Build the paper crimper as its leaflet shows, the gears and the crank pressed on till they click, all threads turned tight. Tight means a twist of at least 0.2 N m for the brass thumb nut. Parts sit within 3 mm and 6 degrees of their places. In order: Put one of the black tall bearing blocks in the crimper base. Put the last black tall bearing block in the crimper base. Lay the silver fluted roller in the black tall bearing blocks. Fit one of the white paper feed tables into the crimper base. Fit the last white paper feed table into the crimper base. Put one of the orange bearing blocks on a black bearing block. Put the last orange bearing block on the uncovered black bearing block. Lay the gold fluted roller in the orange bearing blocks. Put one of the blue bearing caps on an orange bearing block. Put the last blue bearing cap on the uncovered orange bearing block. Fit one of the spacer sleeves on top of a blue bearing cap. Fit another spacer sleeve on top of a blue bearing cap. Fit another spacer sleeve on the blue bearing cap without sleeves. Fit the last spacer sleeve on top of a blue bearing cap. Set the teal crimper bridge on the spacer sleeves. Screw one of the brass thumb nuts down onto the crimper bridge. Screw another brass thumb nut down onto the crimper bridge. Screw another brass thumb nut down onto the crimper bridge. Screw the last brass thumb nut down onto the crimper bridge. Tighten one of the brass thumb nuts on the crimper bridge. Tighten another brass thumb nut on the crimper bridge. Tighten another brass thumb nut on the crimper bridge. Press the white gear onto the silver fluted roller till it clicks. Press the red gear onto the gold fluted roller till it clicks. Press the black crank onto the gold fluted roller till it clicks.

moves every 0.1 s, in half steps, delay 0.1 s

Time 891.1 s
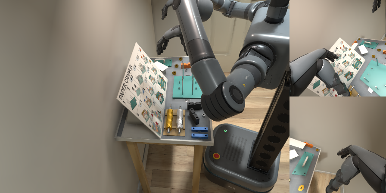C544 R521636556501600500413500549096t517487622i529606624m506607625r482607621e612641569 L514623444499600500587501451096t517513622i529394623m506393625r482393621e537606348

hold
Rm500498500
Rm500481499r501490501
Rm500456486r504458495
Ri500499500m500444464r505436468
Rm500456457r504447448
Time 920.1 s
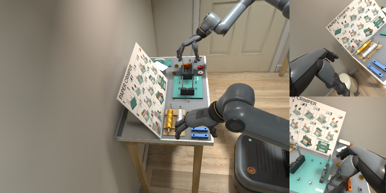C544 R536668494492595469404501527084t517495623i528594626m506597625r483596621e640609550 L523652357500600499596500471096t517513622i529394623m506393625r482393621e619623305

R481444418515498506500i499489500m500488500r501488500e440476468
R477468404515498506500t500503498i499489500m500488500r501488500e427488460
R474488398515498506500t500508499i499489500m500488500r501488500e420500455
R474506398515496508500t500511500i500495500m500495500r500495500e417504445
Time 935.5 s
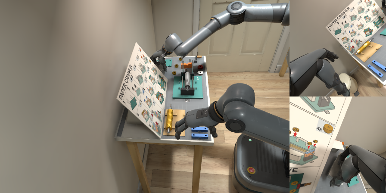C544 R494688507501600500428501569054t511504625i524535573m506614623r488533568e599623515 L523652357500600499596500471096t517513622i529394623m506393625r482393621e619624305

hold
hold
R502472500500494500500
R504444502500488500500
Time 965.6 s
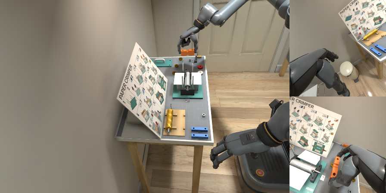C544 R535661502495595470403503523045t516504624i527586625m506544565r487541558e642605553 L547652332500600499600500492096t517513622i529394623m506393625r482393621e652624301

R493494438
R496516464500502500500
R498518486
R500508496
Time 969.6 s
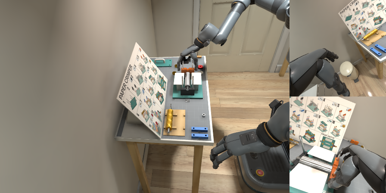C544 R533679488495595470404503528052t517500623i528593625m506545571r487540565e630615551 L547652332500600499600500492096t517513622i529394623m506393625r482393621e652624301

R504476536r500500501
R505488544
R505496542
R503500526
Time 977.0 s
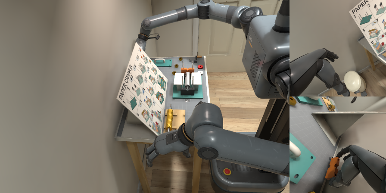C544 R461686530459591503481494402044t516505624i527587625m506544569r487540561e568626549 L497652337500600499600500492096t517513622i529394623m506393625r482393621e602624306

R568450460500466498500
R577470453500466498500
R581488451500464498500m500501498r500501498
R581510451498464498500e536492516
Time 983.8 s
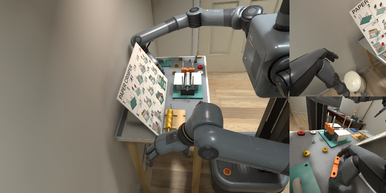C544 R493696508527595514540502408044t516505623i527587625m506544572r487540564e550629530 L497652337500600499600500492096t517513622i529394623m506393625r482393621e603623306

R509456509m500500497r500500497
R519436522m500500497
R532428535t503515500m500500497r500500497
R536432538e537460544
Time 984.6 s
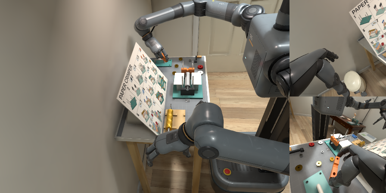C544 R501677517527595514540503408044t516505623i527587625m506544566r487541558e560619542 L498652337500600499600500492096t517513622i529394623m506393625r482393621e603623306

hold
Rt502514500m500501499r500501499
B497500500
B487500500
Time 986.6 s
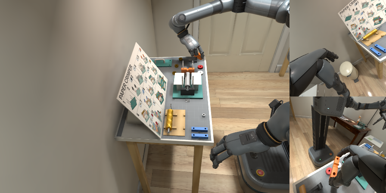C544 R551676513527595514540502408044t516505623i527587625m506545563r486542556e610619538 L547652333500600499600500491096t517513622i529394623m506393625r482393621e652623301

hold
hold
hold
hold
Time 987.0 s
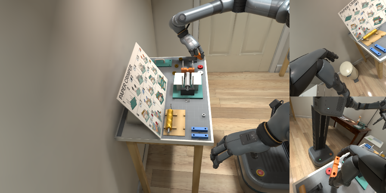C544 R551676513527595514540502408044t516505623i527587625m506545563r486542556e610619538 L547652333500600499600500492096t517513622i529394623m506393625r482393621e653623301

R499482488500516500500
R493464477500536500500
R492448467500548500500
R492442461500556500500
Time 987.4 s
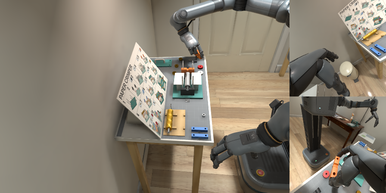C544 R550670508530595508519503402044t516505623i527587625m506545563r486542556e613616540 L547652333500600499600500492096t517513622i529394623m506393625r482393621e653623301

R489442455500560500500
R489444453498560500500e537466522
R486446451498558500500
R486448451500560500500
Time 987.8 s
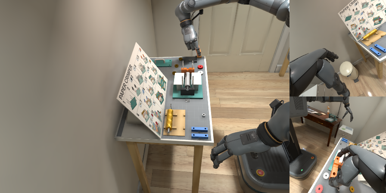C544 R547658497531595495475503403044t516505623i527587625m506545563r486542556e621609545 L547652333500600499600500492096t517513622i529394623m506393625r482393621e653623301

R484452447500560502500
R484454445498560502500
R482460444498560500500
R477466440500560500500e516470500
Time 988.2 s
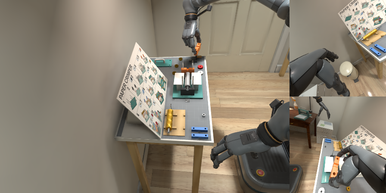C544 R544649487526595483440502420044t516505623i527587625m506545563r486542556e626605547 L547652333500600499600500492096t517513622i529394623m506393625r482393621e653623301

R475474436500560500500e508468495
R475480434500560500500
R473492435500560500500
R471504435500560502500
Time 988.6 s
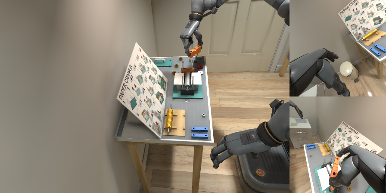C544 R538643473517595474411503454044t516505623i527587625m506545563r486542556e628599546 L547652332500600499600500492096t517513622i529394623m506393625r482393621e653623301

R471518437500560502500
R471530439500560502500
R476544448500560502500
R479554460500558502500
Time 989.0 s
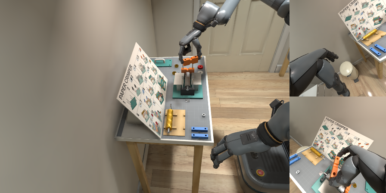C544 R532648459504595469400503496044t516505623i527587625m506545563r486542556e620598541 L547652333500600499600500492096t517513622i529394623m506393625r482393621e653623301

R487556477500546502500
R495548489500532500500
R500528496500518500500
R500510500
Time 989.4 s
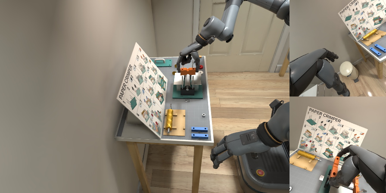C544 R529658455494595470404503526044t516505623i527587625m506545563r486542556e612602536 L547652332500600499600500492096t517513622i529394623m506393625r482393621e653623301

hold
hold
R500504500
R500508500498502500500e500500500
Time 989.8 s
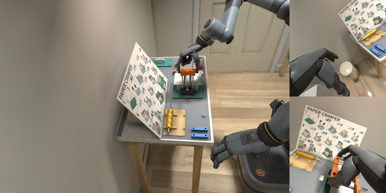C544 R529659455494595470404502528044t516505623i527587625m506545563r486542556e611603535 L547652333500600499600500492096t517513622i529394623m506393625r482393621e653623301

R500510500e498498496
R500508502
R500508502
R500508500t503514500
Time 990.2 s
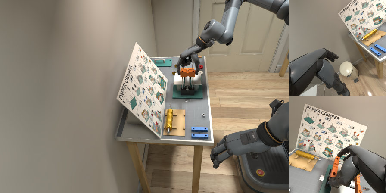C544 R529661455493595469404502528044t516505623i527587625m506545563r486542556e611603535 L547652333500600499600500492096t517513622i529394623m506393625r482393621e653623301

R500506500
hold
hold
hold
R500522500
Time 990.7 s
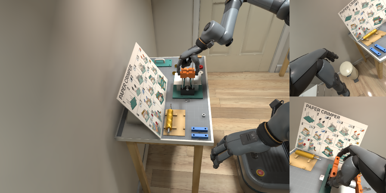C544 R529662455493595469404502528045t517505623i527587625m506545563r486542556e611604535 L547652333500600499600500492096t517513622i529394623m506393625r482393621e653623301

R500544500
R500558500
R500558500
R500556500
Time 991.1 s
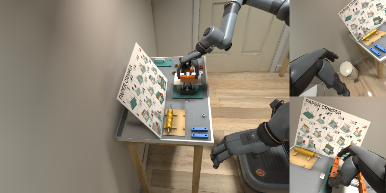C544 R529670455493595469404502528045t517505623i527587625m506545563r486542556e609608535 L547652333500600499600500492096t517513622i529394623m506393625r482393621e653623301

R502552500500498500500e494518497
R502538500e496514498
R500522502e498512500
R500510502
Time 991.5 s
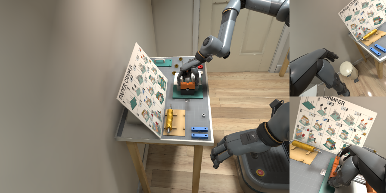C544 R529681455494595470404503527045t517505623i527587625m506545563r486542556e608613535 L547652332500600499600500492096t517513622i529394623m506393625r482393621e653623301

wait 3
Rt500507500i499493500
Rt500501500i500500501
Rt500499500i500501500
Rt500498500i500501500
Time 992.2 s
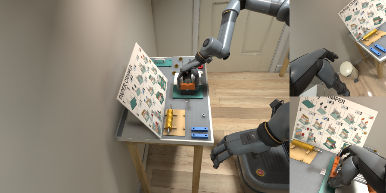C544 R529682455494595469404502528047t517503623i527589625m506545563r486542556e608613535 L547652332500600499600500492096t517513622i529394623m506393625r482393621e653623301

Rt500498500i500501500
Rt500497500i500502500
Rt500497500i500503500
Rm500499503r500499503
R500488500m500499507r500499505
R500468500m500498507r500499505
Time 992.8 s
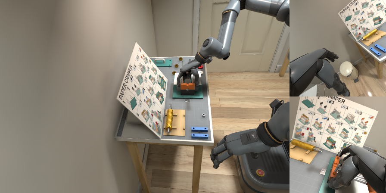C544 R529682455494595469404503528052t517500623i528592625m506544565r487542558e608613535 L547652333500600499600500492096t517513622i529394623m506393625r482393621e653623301

R501460512m500500507r500499506
R503468530m500500505r500499505
R505480542m500501504r500499505
R503492546
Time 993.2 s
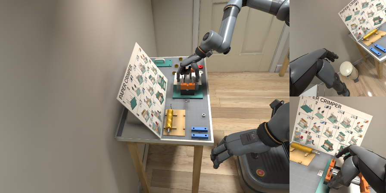C544 R529675460494595469404502528052t517500623i528592625m506543574r487540565e612609538 L547652332500600499600500492096t517513622i529394623m506393625r482393621e653623301

R502500536
hold
R500500502
hold
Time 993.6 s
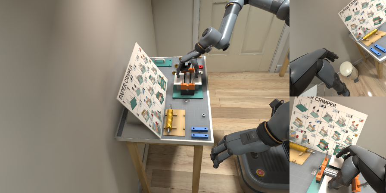C544 R530675465494595469404502528052t517500623i528592625m506544575r487540567e615609541 L547652333500600499600500492096t517513622i529394623m506393625r482393621e653623301

hold
Ri500501500m500500501
Rt500497500i500505500m500501512r500499505
Rt500493500i501509500m500510532r500501524
Rt500489499i501511498m500538546r499527549
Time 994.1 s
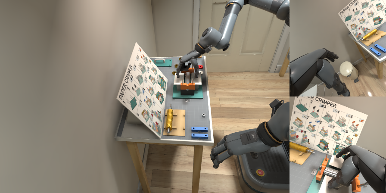C544 R530675465494595469404503528053t517499623i528594625m506544577r487540568e615609541 L547652333500600499600500492096t517513622i529394623m506393625r482393621e653623301

Rt501491498i501508498m500560537r496554550
Rm500553519r495564530
Rm500527502r497539508
Rm500511499r498520498
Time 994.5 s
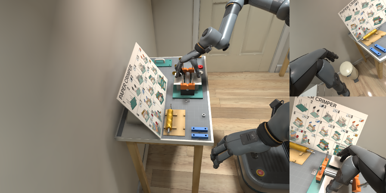C544 R530675465494595469404502528096t517488622i529602625m506601626r483594624e615609541 L547652333500600499600500492096t517513622i529394623m506393625r482393621e653623301

Rt500499500r499509498
hold
Rr500503499
hold
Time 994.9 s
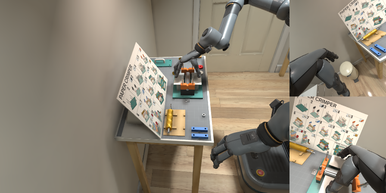C544 R530675465494595469404502528096t517487622i529602625m506607625r482606621e615609541 L547652332500600499600500492096t517513622i529394623m506393625r482393621e653623301

hold
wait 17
R492474499t500511502i500497500m500496500r500495500e500484496
R481448496t500517502i499491500m500490500r501490500e495470489
R467434478t500518502i499490500m500488500r501488500
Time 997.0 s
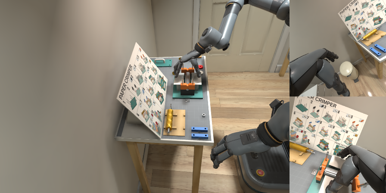C544 R529673465494595469404503528096t517489622i529602625m506606625r482606621e615608540 L547652333500600499600500492096t517513622i529394623m506393625r482393621e653623301

R457436457t500513500i499492499m500488500r501488500
R452452435502500500500t500512500i499492499m500488500r501488500
R451472419504500502500t500513500i499490500m500488500r501488500
R454492409510496503500t500509500i499489500m500488500r501488500e436496417
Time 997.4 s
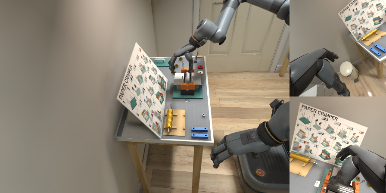C544 R521660456494595470404503528066t517508624i528590625m506592625r483591621e608603533 L547652333500600499600500492096t517513622i529394623m506393625r482393621e653623301

R457504406519494504500t500506500i499488500m500488500r501488500e439494404
R461516406523494505500i500496500m500495500r500495500e444502398
R463526406523494505500i500495500m500495500r500496500e452512393
R465536407523492507500t500509499i500495499m500497499e459520388
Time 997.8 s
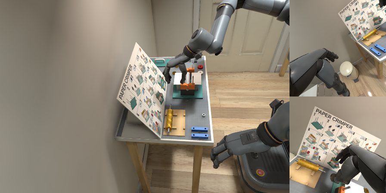C544 R511661437493598481403498524043t517517624i526577625m506578625r485577621e595603512 L547652332500600499600500492096t517513622i529394623m506393625r482393621e653623301

R468544411523492507500t499500500i500498500m500498500e469526387
R471552417521492508500t500509498i500494499m500497499r500499500e480532390
R473562424519494508500t500497500i500501500m500500501
R479568442513496505500t500497500
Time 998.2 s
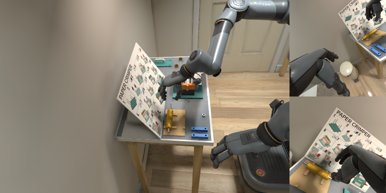C544 R503671416490599498402490517034t517523623i526572624m506575624r485576621e587611482 L547652332500600499600500492096t517513622i529394623m506393625r482393621e653623301

R486570461
R490560483
R498546496m500500499
R500526502500500502500
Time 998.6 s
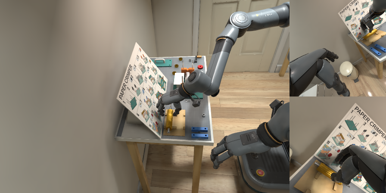C544 R501683409489599502402489515039t517519623i526574624m506575625r485576621e588618473 L547652332500600499600500492096t517513622i529394623m506393625r482393621e653623301

hold
hold
hold
R502520500
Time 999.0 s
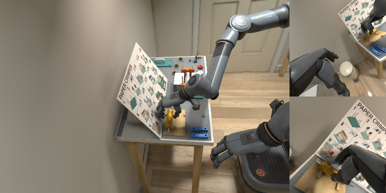C544 R500687409488599503402488515040t517519623i526575624m506575624r485576621e588620473 L547652332500600499600500492096t517513622i529394623m506393625r482393621e653623301

R502540500e503516492
R502544500
R498532502
R500520500
